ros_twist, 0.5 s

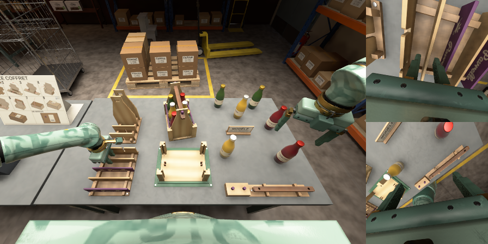R 360 -377 309, -1 0 -100, -48 -88 0, 110. L 387 348 57, 0 0 -100, -100 0 0, 28. Base. Head 0 52. Camera 107 0 692, 62 0 -78, 0 -100 0

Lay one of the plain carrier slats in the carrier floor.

right_twist: {linear: {x: 0.000, y: 0.000, z: 0.000}, angular: {x: 0.00, y: 0.00, z: 0.00}}
right_gripper: {position: 0.110}
left_twist: {linear: {x: 0.001, y: -0.001, z: -0.022}, angular: {x: 0.00, y: 0.00, z: 0.00}}
left_gripper: {position: 0.028}
cmd_vel: {linear: {x: 0.000, y: 0.000}, angular: {z: 0.000}}
head: {pan: 0.00, tilt: 0.00}
